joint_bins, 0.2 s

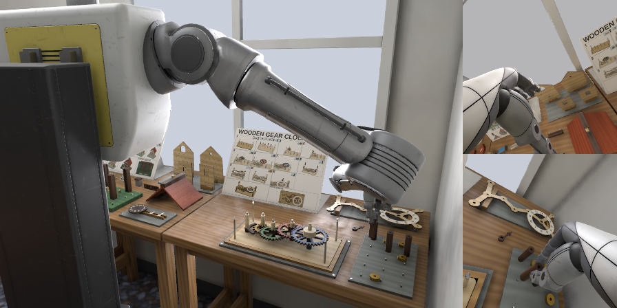R joints -6 63 -22 98 21 -48 64, 499 -598 100, -1 0 -100, 88 -48 0, 4, tips 16 37 134, 17 64 135, 7 49 67, -11 47 60. L joints 80 66 -88 123 47 -66 87, 649 201 370, 0 0 -100, -100 0 0, 104, tips 9 10 133, 25 -112 135, 6 -113 135, -11 -113 131. Torso joints 910. Base. Camera -565 -525 607, 90 32 -29, 33 -94 -2

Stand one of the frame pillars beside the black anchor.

125 137 133 140 136 122 129 0 128 128 128 128 128 128 128 128 128 128 128 128 128 128 128 128 128 128 128 255 128 128 128 128 128 128 128 128 128 128 128 128 128 128 128 128
